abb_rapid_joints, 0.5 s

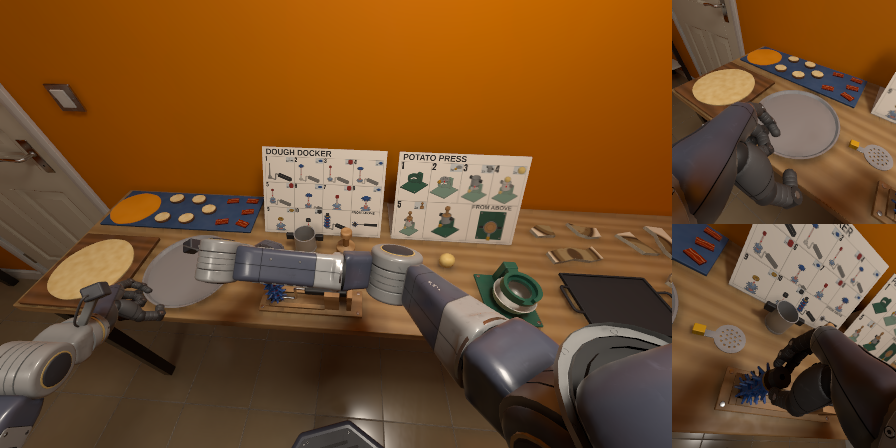R joints -12 62 -70 71 20 -107 100, 501 73 146, 1 0 -100, 85 -53 0, 24, tips 15 26 125, 25 66 126, 6 65 125, -10 42 57, -22 42 52. L joints 104 51 -100 116 41 -48 64, 465 315 170, 37 -49 -79, -81 -59 -1, 29, tips 16 -16 107, 16 -77 107, 6 -44 74, -10 -40 66, -22 -39 60. Torso joints 692. Base. Head -12 46. Camera 112 -15 695, 68 -15 -72, -21 -98 0
T_ROB_R: MoveAbsJ [-12.2,61.7,-70.3,71.3,19.7,-106.6,100.5], vmax, fine, tool0;
T_ROB_R: g_MoveTo 24.4;
T_ROB_R: Set_thumb [14.8,26.2,124.7];
T_ROB_R: Set_index [24.8,65.7,126.3];
T_ROB_R: Set_middle [6.4,65.4,125.0];
T_ROB_R: Set_ring [-10.0,42.3,57.0];
T_ROB_R: Set_little [-21.9,41.6,51.6];
T_ROB_L: MoveAbsJ [104.2,51.1,-99.9,115.7,41.3,-48.1,63.9], vmax, fine, tool0;
T_ROB_L: g_MoveTo 29.4;
T_ROB_L: Set_thumb [16.1,-16.1,107.0];
T_ROB_L: Set_index [16.1,-77.5,107.4];
T_ROB_L: Set_middle [6.2,-43.6,73.9];
T_ROB_L: Set_ring [-9.7,-40.1,66.0];
T_ROB_L: Set_little [-21.6,-39.0,59.5];
Set_torso [692.2];
Set_base [0.0,0.0,0.0];
Set_head [-12.2,45.7];

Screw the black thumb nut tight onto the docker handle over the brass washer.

T_ROB_R: MoveAbsJ [-0.2,60.8,-76.9,83.5,22.3,-91.6,78.8], vmax, fine, tool0;
T_ROB_R: g_MoveTo 35.9;
T_ROB_R: Set_thumb [14.8,21.7,124.1];
T_ROB_R: Set_index [23.7,73.1,125.2];
T_ROB_R: Set_middle [6.4,72.0,125.2];
T_ROB_R: Set_ring [-10.0,41.0,62.7];
T_ROB_R: Set_little [-21.9,40.7,54.1];
T_ROB_L: MoveAbsJ [104.0,51.2,-99.7,115.9,41.3,-48.3,64.0], vmax, fine, tool0;
T_ROB_L: g_MoveTo 29.3;
T_ROB_L: Set_thumb [16.0,-16.2,107.1];
T_ROB_L: Set_index [16.1,-77.3,107.4];
T_ROB_L: Set_middle [6.3,-43.9,73.1];
T_ROB_L: Set_ring [-9.8,-40.0,66.0];
T_ROB_L: Set_little [-21.2,-39.4,59.4];
Set_torso [691.0];
Set_base [0.0,-0.2,0.0];
